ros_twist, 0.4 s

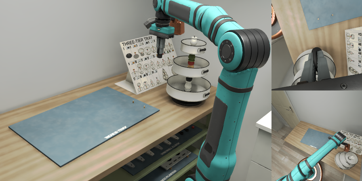R 526 176 1052, 0 1 -100, 69 73 0, 5. Camera -835 310 1497, 90 -2 -43, 0 -100 4

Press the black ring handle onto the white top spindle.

twist: {linear: {x: 0.100, y: -0.163, z: 0.145}, angular: {x: -0.01, y: 0.00, z: -0.02}}
gripper: {position: 0.000}
